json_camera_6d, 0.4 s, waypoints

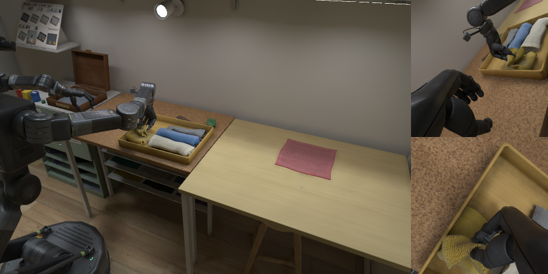R -354 -50 1555, -37 92 -13, 30 25 92, 4, tips 13 31 126, 21 50 126, 4 51 126, -12 47 121, -28 49 110. L -632 -152 1503, 28 77 57, -87 45 -19, 40, tips 15 -19 125, 21 -74 125, 4 -75 125, -12 -75 121, -27 -77 109. Base. Camera 1602, -1 -84 -54
{"right": {"position": [-0.354, -0.050, 1.555], "rotation": [-0.880, -0.305, 0.365, 0.296, 0.250, 0.922], "gripper": 0.004, "thumb": [0.013, 0.031, 0.126], "index": [0.021, 0.050, 0.126], "middle": [0.004, 0.051, 0.126], "ring": [-0.012, 0.047, 0.121], "little": [-0.028, 0.049, 0.110]}, "left": {"position": [-0.632, -0.152, 1.503], "rotation": [0.406, 0.446, -0.798, -0.870, 0.455, -0.189], "gripper": 0.040, "thumb": [0.015, -0.019, 0.125], "index": [0.021, -0.074, 0.125], "middle": [0.004, -0.075, 0.125], "ring": [-0.012, -0.075, 0.121], "little": [-0.027, -0.077, 0.109]}, "base": [0.000, 0.000, 0.000]}

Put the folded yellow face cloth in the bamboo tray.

{"right": {"position": [-0.352, -0.045, 1.567], "rotation": [-0.878, -0.305, 0.369, 0.284, 0.288, 0.914], "gripper": 0.000, "thumb": [0.017, 0.056, 0.117], "index": [0.020, 0.039, 0.121], "middle": [0.004, 0.045, 0.123], "ring": [-0.012, 0.047, 0.121], "little": [-0.028, 0.050, 0.110]}, "left": {"position": [-0.632, -0.152, 1.503], "rotation": [0.415, 0.443, -0.795, -0.869, 0.452, -0.202], "gripper": 0.040, "thumb": [0.015, -0.019, 0.125], "index": [0.021, -0.074, 0.125], "middle": [0.004, -0.075, 0.125], "ring": [-0.012, -0.075, 0.121], "little": [-0.028, -0.076, 0.110]}, "base": [0.000, 0.000, 0.000]}
